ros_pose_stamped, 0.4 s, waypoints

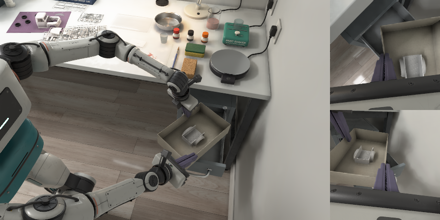R 636 242 667, 51 72 -47, 82 -57 0, 2. L 581 462 657, 18 25 -95, 82 -58 0, 2. Camera 622 -252 1519, -13 63 -76, 98 21 1
right_pose: {position: {x: 0.6364, y: 0.2421, z: 0.6669}, orientation: {x: -0.759, y: -0.395, z: -0.459, w: 0.238}}
right_gripper: {position: 0.0021}
left_pose: {position: {x: 0.5805, y: 0.4619, z: 0.6573}, orientation: {x: -0.877, y: -0.455, z: -0.138, w: 0.073}}
left_gripper: {position: 0.0022}

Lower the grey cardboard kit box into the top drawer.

right_pose: {position: {x: 0.6348, y: 0.2430, z: 0.6555}, orientation: {x: -0.757, y: -0.398, z: -0.462, w: 0.234}}
right_gripper: {position: 0.0241}
left_pose: {position: {x: 0.5803, y: 0.4620, z: 0.6463}, orientation: {x: -0.876, y: -0.455, z: -0.142, w: 0.072}}
left_gripper: {position: 0.0030}
